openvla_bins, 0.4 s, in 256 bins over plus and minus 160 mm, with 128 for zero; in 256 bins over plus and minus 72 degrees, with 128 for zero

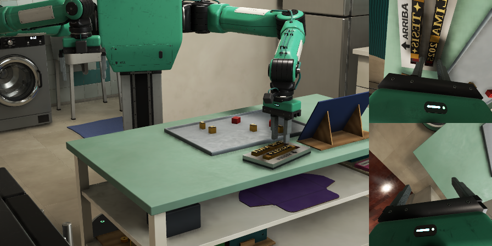R -311 -147 1726, 2 96 29, 99 -6 11, 110. L 297 43 1719, 2 96 29, -69 -20 69, 34. Base. Camera 1450, -2 -96 -29

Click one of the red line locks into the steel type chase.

128 128 128 128 128 128 255 104 89 182 129 164 139 79 128 128 128
